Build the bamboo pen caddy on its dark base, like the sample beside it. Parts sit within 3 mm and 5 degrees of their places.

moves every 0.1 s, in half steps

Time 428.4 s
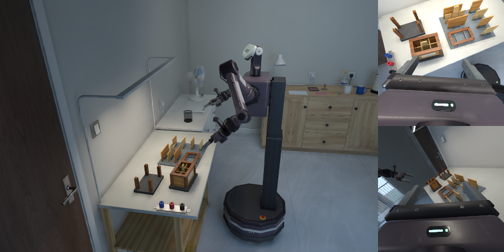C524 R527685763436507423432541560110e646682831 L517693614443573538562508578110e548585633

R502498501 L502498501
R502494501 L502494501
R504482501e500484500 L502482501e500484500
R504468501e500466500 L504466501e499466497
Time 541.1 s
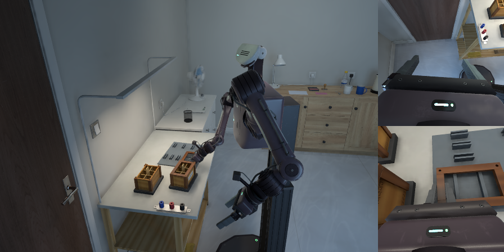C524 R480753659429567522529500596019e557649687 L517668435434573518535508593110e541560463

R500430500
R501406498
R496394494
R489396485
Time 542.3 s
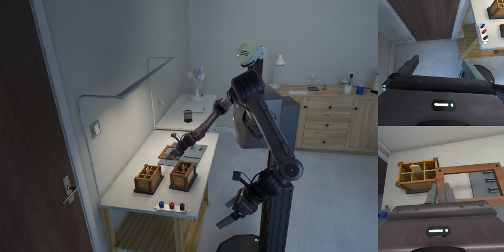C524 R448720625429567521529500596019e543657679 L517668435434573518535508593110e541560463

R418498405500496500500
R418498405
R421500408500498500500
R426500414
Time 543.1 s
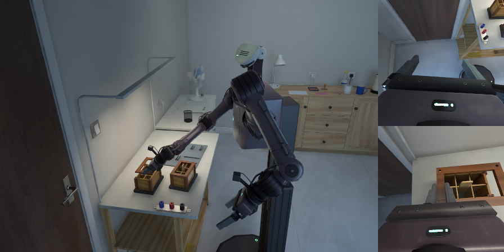C524 R417724590429567520526499597019e517670646 L517668435434573518535508593110e541560463

R498512499
hold
R503498503
hold
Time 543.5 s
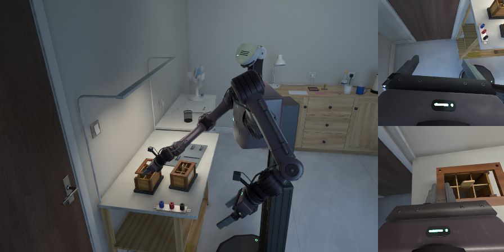C524 R417725590428567519526500597019e517670645 L517668435434573518535508593110e541560463

hold
R496500505
R492502510
R490504509
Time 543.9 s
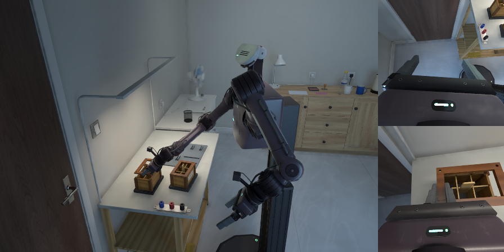C524 R416725591428567519526500597019e517670645 L517668435434573518535508593110e541560463

R492508510
R495514507
R499516504
R501514503
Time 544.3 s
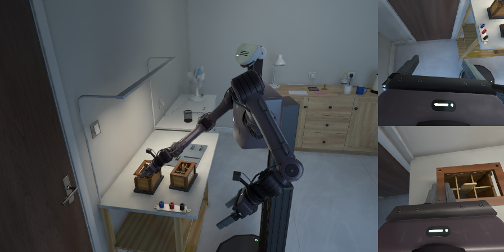C524 R414728592428567519526500597019e516670644 L517668435434573518535508593110e541560463

R501512503
R501512503
R502510501
R504508501
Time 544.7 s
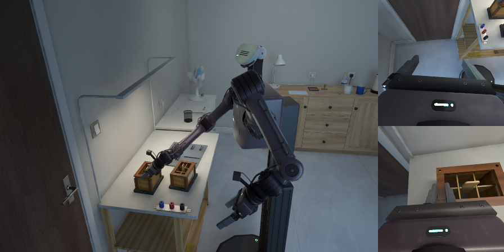C524 R414731592428567519526500597019e516670643 L517668435434573518535508593110e541560463

R503508503
R503510503
R501508503
R502506501
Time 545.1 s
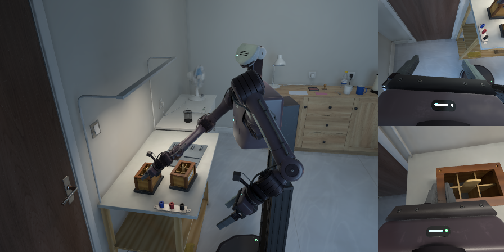C524 R414733592428567519526500597019e516671642 L517668435434573518535508593110e541560463

R502506501
hold
R501502503
hold
hold
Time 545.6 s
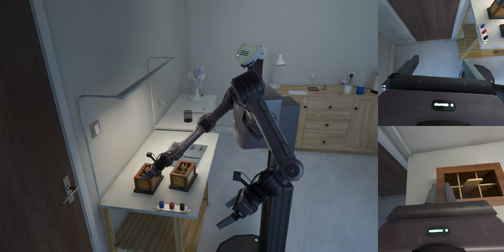C524 R414734592428567519526500597019e516671641 L518668435434573518535508593110e541560463

hold
R503500503498500499515
hold
hold
hold
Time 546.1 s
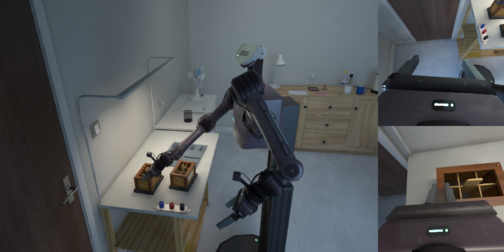C524 R414734592429567519526501597023e516671642 L517668435434573518535508593110e541560463

hold
R502498501500500500500
R502488501
R502468501
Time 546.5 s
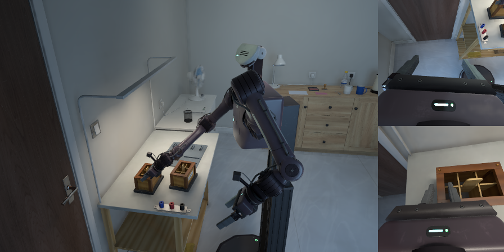C524 R414734592429568519526500597034e516671642 L517668435434573518535508593110e541560463

R506442502e506498513
R513414505500498500500
R540408509500492500500
R577422516500484500500
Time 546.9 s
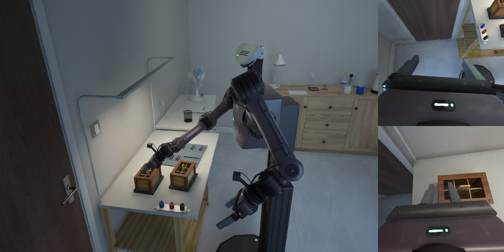C524 R418718592428568517523500597034e519670649 L517668435434573518535508593110e541560463

R605442523500480500526
R617454523502478501500
R612464521502478501500
R594470517500480500500e562476562
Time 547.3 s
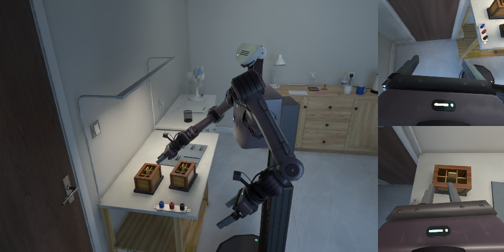C524 R439707596426567507509500600034e533665668 L518668435434573518535508593110e541560463

R570478512500484500500e549480544
R548488508500490500500
R528494504
R514498503500498500500
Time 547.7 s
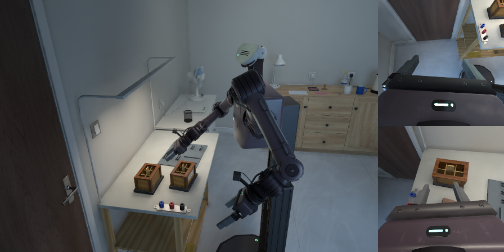C524 R453703598426567499499500600060e541661676 L517668435434573518535508593110e541560463

hold
hold
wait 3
R503500503
hold
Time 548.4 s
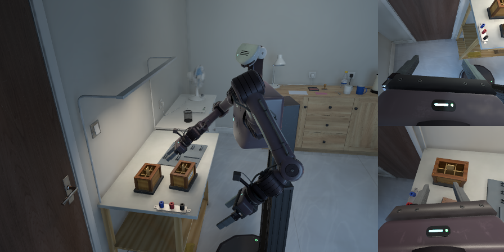C524 R453703598426567499499499600060e541661676 L517668435434573518535508593110e541560463

hold
hold
hold
hold
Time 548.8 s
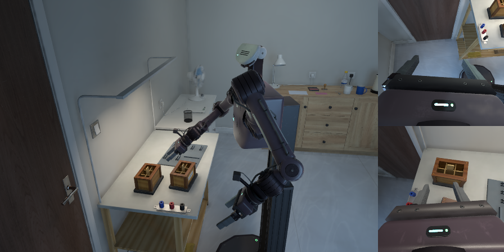C524 R453703598426567499499499600060e541660676 L517668435434573518535508593110e541560463

hold
hold
hold
hold
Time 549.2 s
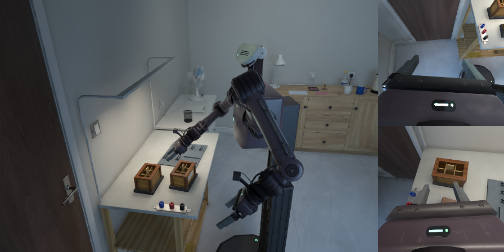C524 R453703598426567499499499600060e541660676 L517668435434573518535508593110e541560463

done
